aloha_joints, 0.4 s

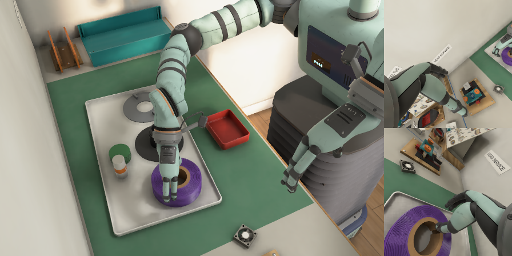R joints 86 33 -58 75 92 -70 24, 623 19 70, 0 0 -100, 60 80 0, 43, tips 13 13 104, 18 68 106, 4 70 105. L joints 101 84 -44 108 127 -117 88, 510 270 344, 0 0 -100, -100 0 0, 81, tips 13 10 103, 18 -89 104, 3 -90 105. Torso joints 163. Base. Camera 823 448 761, -35 -59 -72, -85 53 -2
[1.764, 1.471, -0.768, 1.893, 2.211, -2.050, 1.542, 1.00, 0.013, 0.010, 0.103, 0.018, -0.089, 0.104, 0.003, -0.090, 0.105, 1.498, 0.570, -1.014, 1.318, 1.612, -1.230, 0.415, 0.53, 0.013, 0.013, 0.104, 0.018, 0.068, 0.106, 0.004, 0.070, 0.105, 0.163, 0.000, 0.000, 0.000]

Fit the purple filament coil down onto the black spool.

[1.764, 1.471, -0.769, 1.894, 2.211, -2.050, 1.542, 1.00, 0.013, 0.010, 0.103, 0.018, -0.089, 0.104, 0.003, -0.090, 0.105, 1.499, 0.573, -1.013, 1.322, 1.613, -1.231, 0.418, 0.64, 0.013, 0.007, 0.105, 0.018, 0.070, 0.105, 0.004, 0.071, 0.105, 0.163, 0.000, 0.000, 0.000]
